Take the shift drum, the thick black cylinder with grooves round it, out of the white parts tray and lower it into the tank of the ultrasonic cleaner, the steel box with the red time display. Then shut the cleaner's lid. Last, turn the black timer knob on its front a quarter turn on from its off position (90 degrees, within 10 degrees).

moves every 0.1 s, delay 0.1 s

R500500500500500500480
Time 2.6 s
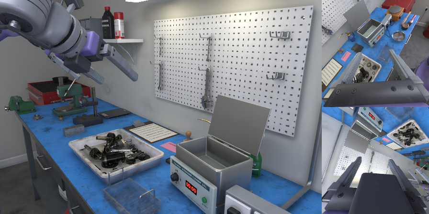C516 R475522392539557573409514538080e365535354 L434530468574565486473509404080e352525389

R499503504500498499500
R498507510499495499500
R497514520499491497500
R495522530499486495500
R492530540498480494500
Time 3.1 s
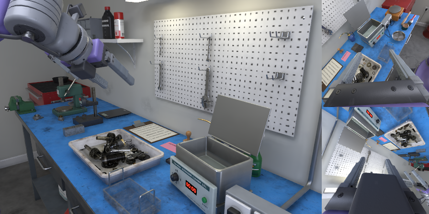C516 R474528401531556577405518525060e364535343 L434530468574565486473509404080e352525389

R491535548497477493500
R491538552497475492500
R490539552497474492500
R490539552497474492500
R490539551497475492500
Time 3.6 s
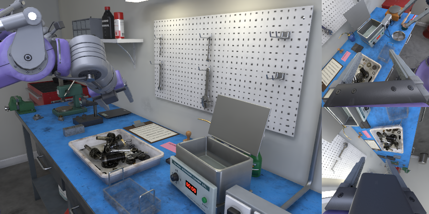C516 R468549429502558581408533478060e380529326 L434530468574565486473509404080e352525389

R490539550497475492500
R490539550497474492500
R491540550496474492500
R492540550496475492500
R492539549497475492500
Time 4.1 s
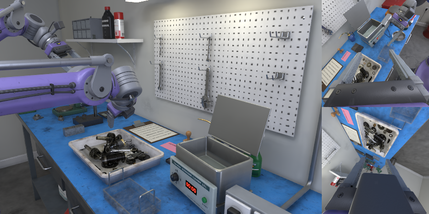C516 R463569454476564573431542440060e401522333 L434530468574565486473509404080e352525389

R492539548497474492500
R492540548497475492500
R493540548497475492500
R493539548497475492500
R493539548497475492500
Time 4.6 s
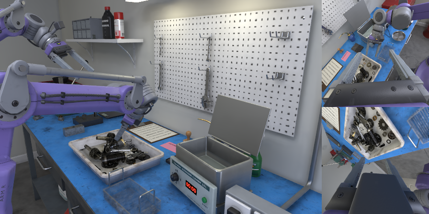C516 R458593483454574549479545413060e430528367 L434530468574565486473509404080e352525389

R493539548497475492500
R494539548497475492500
R495537544497477492500
R495533539498480493500
R496525529499485495500
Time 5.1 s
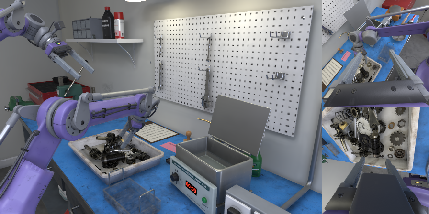C516 R455614508449583522526539412060e441552401 L434530468574566486473509404080e352525389

R498516519499490496500
R499508510500494498500
hold
hold
R501500500500501500500
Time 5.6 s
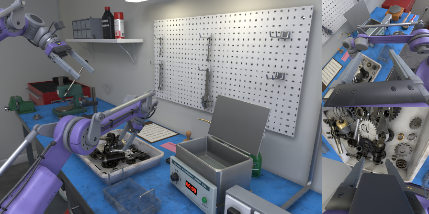C516 R454618513450585516537538415060e443563408 L434530468574565486473509404080e352525389

hold
R500501500
R497505499
R494510499
R490518500500501500500
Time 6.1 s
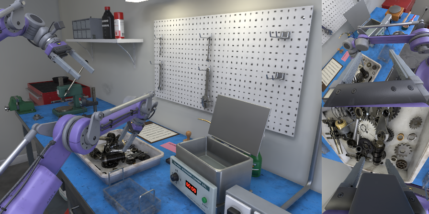C516 R453621513450585516536538415060e442561408 L434530468574565486473509404080e352525389

R488524501
R488526501
R490524502
R492520503
R494515502
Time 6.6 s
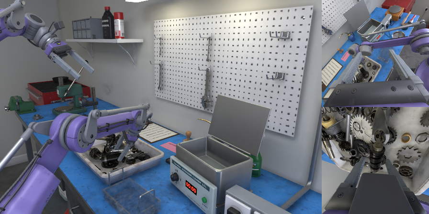C516 R447633514450585517535538414060e440561409 L434530468574565486473509404080e352525389

R496509501
R497505501500500500460
R498503501500500500460
R499502500500500500460
R500500500500500500460
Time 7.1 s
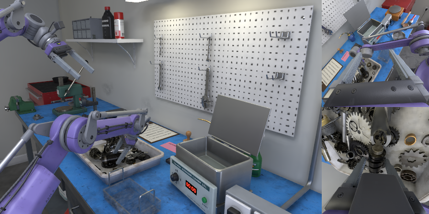C516 R446636515450585517535538414047e440562409 L434530468574565486473509404080e352525389

R500500500500500500460
R500500500500500500490
R500500500500500500490
R500500500500500500490
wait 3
R500496500
R500491500
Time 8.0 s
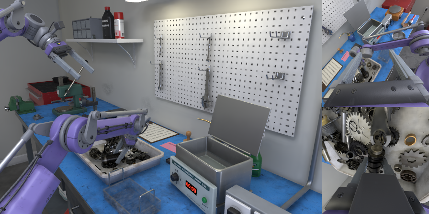C516 R446636515451585517535537414042e440562409 L434530468574565486473509404080e352525389

R500481499
R502472498500501501500
R506462496499503501500
R510458494499505501500
R512460493499506501500
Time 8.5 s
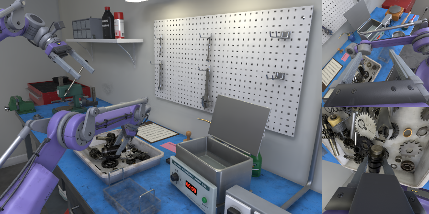C516 R448623514451585517533537413042e439559407 L434530468574565486473509404080e352525389

R512464493498506502500
R509472494499504502500
R505482496500503501500
R502491498
hold
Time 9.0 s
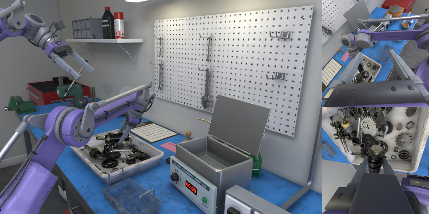C516 R452609511452585520525535410042e440554403 L434530468574565486473509404080e352525389

hold
R505496497499502501500
R510493494499504501500
R519489489499507501500
R527486485499511502500
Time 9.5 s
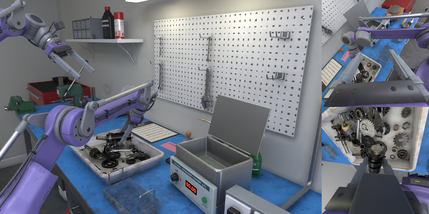C516 R457607509453585522519534408042e441553401 L434530468574565486473509404080e352525389

R535483481498515502500
R541481479498517501500
R543479477498517501500
R543479477498517502500
R543479477497517502500
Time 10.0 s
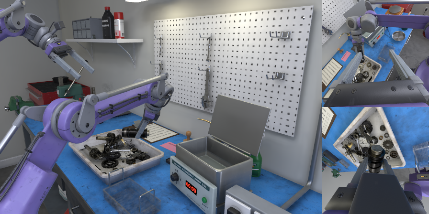C516 R479597497459585533489531405042e446546391 L434530468574565486473509404080e352525389

R543480477497518501500
R543483477498518501500
R543485476498517502500
R543489476498517502500
R543493476498518501500
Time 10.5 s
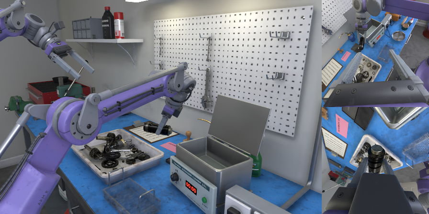C516 R501590486468586539460526412042e450544386 L434530468574565486473509404080e352525389

R543495476498518501500
R543496476498517501500
R543497476498517501500
R543497476498518502500
R542499476498517502500
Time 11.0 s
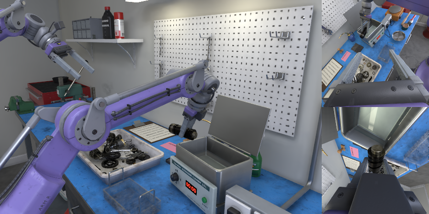C516 R527589472482588544430520432042e458546380 L434530468574565486473509404080e352525389

R540502477498516502500
R534510481497513503500
R526519485496510504500
R518529491496507505500
R511536495497504505500
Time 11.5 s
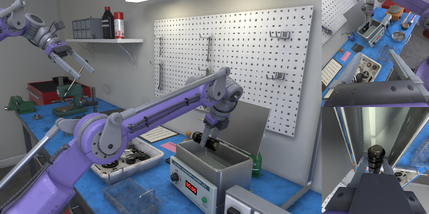C516 R544598462486590541415511448042e467554380 L434530468574565486473509404080e352525389

R505539497497502505500
R502538498497501506500
R500534499498500505500
R500530500499500503500
R499523500499500502500
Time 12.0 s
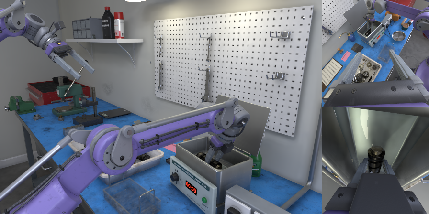C516 R546619462480591537414501450042e471561382 L434530468574565486473509404080e352525389

R499516500
R499508500
R499505500500500500518
R500502500
hold
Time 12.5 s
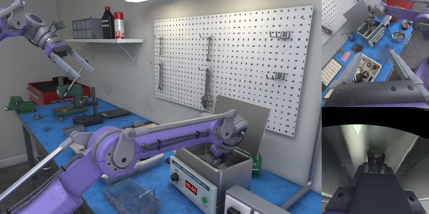C516 R545625462479591536414500450056e472562383 L434530468574565486473509404080e352525389

hold
hold
hold
hold
R500492500501500499500
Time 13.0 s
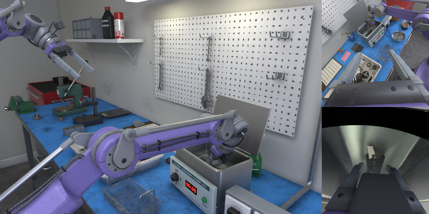C516 R546625462479591536414500450060e472562383 L434530468574565486473509404080e352525389

R499482499501500498500
R499467497501500497500
R500455496502501495520
R502447493502502491500
R504445489501503486500
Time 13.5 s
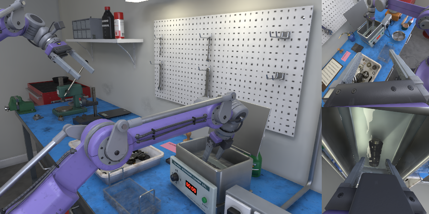C516 R546605460487591539413509451061e466554379 L434530468574565486473509404080e352525389

R511445488500504480500
R521446490500505476500
R532448493501506474500
R541450497502506473500
R545451500502506472500
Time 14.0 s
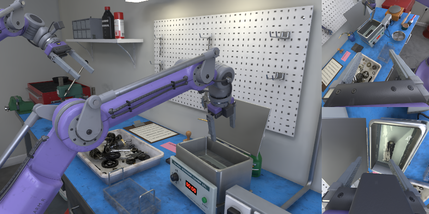C516 R559576455531587539422547459080e457542374 L434530468574565486473509404080e352525389

R545453501502506472500
R543466504502505476500
R539482508502504482500
R532499510501502490500
R523511509500501495489
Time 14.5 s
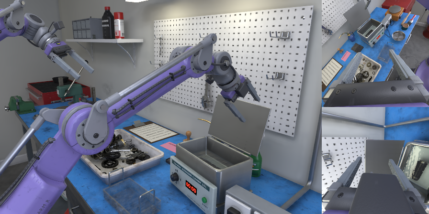C516 R581561458563568538441573466080e462548379 L434530468574565486473509404080e352525389

R507509502
R491502495501500499472
R479498488
R471501483499500501480
R466508480
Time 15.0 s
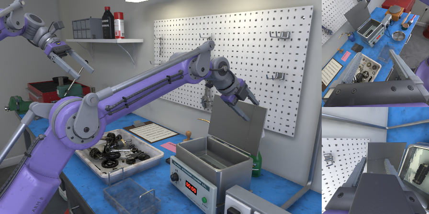C516 R575562454565565538443576467040e452538372 L434530468574565486473509404080e352525389

R463514478499500502494
R461516477
R460521477
R464529479
R470535483
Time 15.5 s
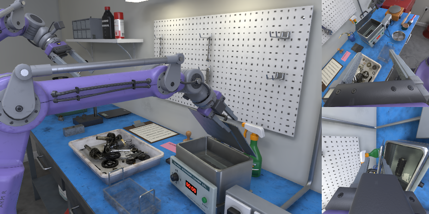C516 R554573442565566538443575467034e430525357 L434530468574565486473509404080e352525389

R476537487
R481537489
R484532491
R487526492
R488521493
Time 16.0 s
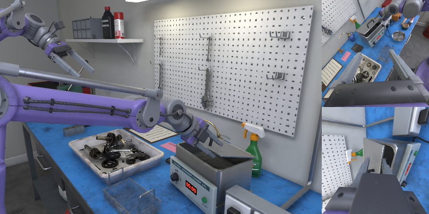C516 R544592436564566538443575467034e423523353 L434530468574565486473509404080e352525389

R489516493
R490511494499499500500
R488508494496498501524
R481504493490495501500
R477495494484492501500
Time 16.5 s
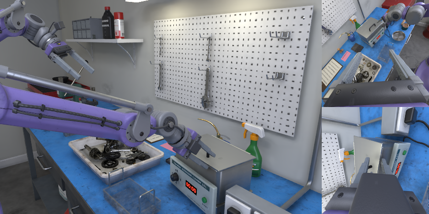C516 R537597433563569536444572459048e420522350 L434530468574566486473509404080e352525389

R472496498478488501500
R471501504474485501500
R473508511472484501500
R476513515472484501500
R477515517471484501500
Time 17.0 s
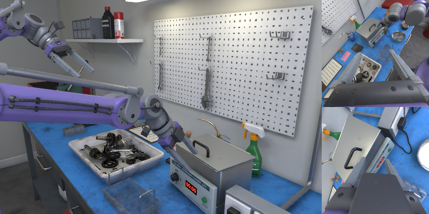C516 R522599436555582515460541418057e421523352 L434530468574565486473509404080e352525389

R477515518471484502500
R478515518471484502500
R479515518472484501500
R481516520472484501500
R484517521471485501500
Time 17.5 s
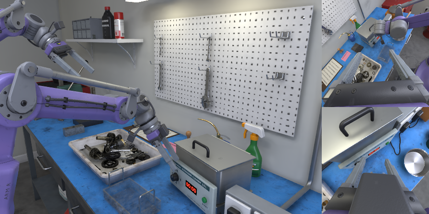C516 R510607446554583485489489401057e429527368 L434530468574565486473509404080e352525389

R487518523471485501500
R490518525472484501500
R492519525472484501500
R492518525472484502500
R492517525473485501500
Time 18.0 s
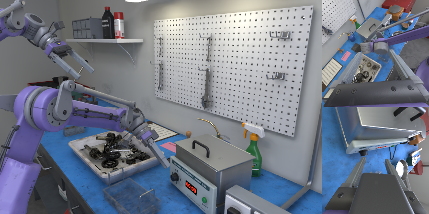C516 R505617459561568460518439423057e433541393 L434530468574566486473509404080e352525389

R493516523475486501500
R495512518481489501500
R497507511488493500500
R498503505495497500500
hold
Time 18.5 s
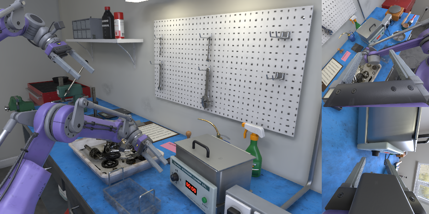C516 R502623468568555452529419449057e433553405 L434530468574565486473509404080e352525389

hold
R504503497500500500500
R508506494
R514509491
R517512488
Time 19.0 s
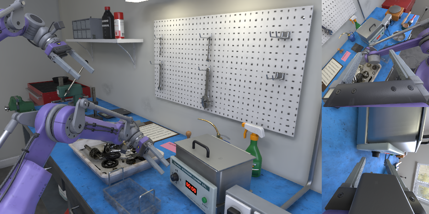C516 R505625465568555451529419449057e434553404 L434530468574565486473509404080e352525389

R517513488
R515511489
R510508493
R505504497500500500460
R502502499500500500460
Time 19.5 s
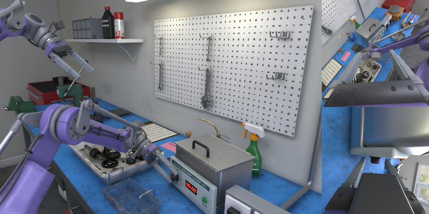C516 R512630461568555452529419449057e437553403 L434530468574565486473509404080e352525389

R501501499500500500460
R501501499500500500460
R500500500500500500468
hold
hold
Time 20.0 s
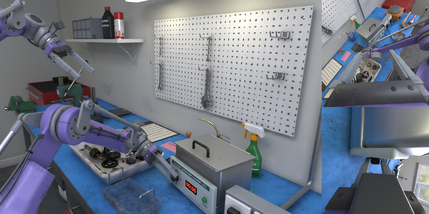C516 R512630460568555452529419449032e438553403 L434530468574565486473509404080e352525389

hold
hold
R500500500503500502500
R500500500507500504500
R500501500512500507500
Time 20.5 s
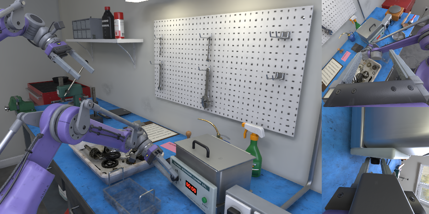C516 R512631460567558453531422446032e438552403 L434530468574565486473509404080e352525389

R500501500516500510500
R500501500519500511500
R500501500521500512500
R500501501521500513500
R500501501521500513500
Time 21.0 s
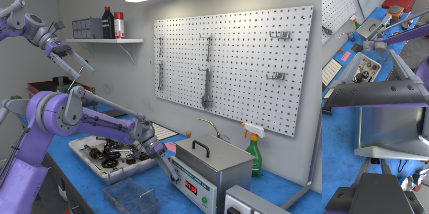C516 R512631461553582478544452424032e438542391 L434530468574565486473509404080e352525389

R500501501521499512500
R500501501521499512500
R500501501521500512500
R500501501521500513500
R500501501521500513500
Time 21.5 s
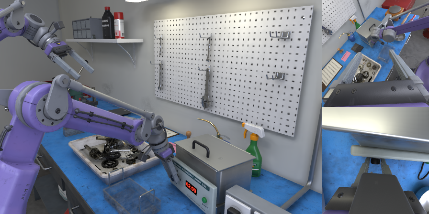C516 R512631462528594519551502414032e437532374 L434530468574565486473509404080e352525389

R500501501521500512500
R500501501521501512500
R500501501520501512500
R500500501519501512500
R500500501518500511500
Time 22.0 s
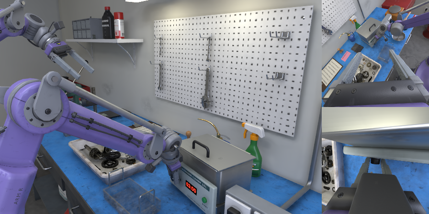C516 R511631462507583555545547424032e440531368 L434530468574565486473509404080e352525389

R500500501513500508500
R500500501508501505500
R500500500504501502500
hold
hold
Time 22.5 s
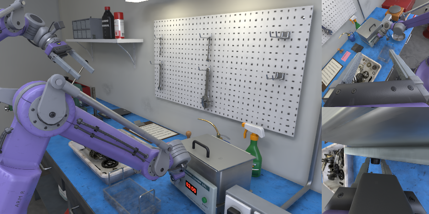C516 R511631462501574567540561432032e442532368 L434530468574565486473509404080e352525389

R500500500500500500510
hold
hold
hold
R500500499500500500518
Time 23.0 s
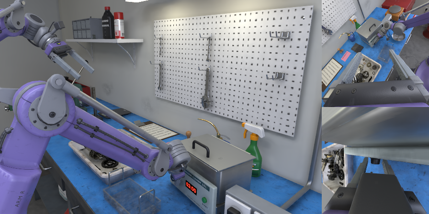C516 R511631462501574567540561432042e442532368 L434530468574565486473509404080e352525389

R500496496
R500491492
R498482485
R497473478
R493464473
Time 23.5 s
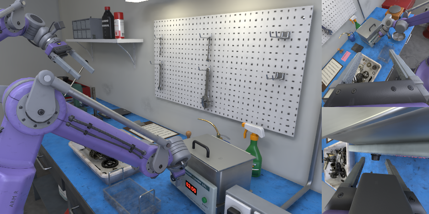C516 R511623456501574567540561432060e437528362 L434530468574565486473509404080e352525389

R489459472
R487458472
R487461475
R490471481
R494482488
